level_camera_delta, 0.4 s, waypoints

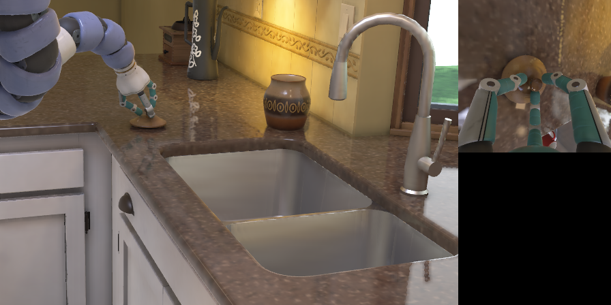R -204 521 2033, 32 83 46, 95 -28 -15, 29, tips 0 -23 146, 19 11 146, -19 12 146. Camera 798, 1 30 95, 100 -4 0

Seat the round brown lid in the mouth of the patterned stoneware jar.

R501503500500500500488t500506500i497498500m506496500
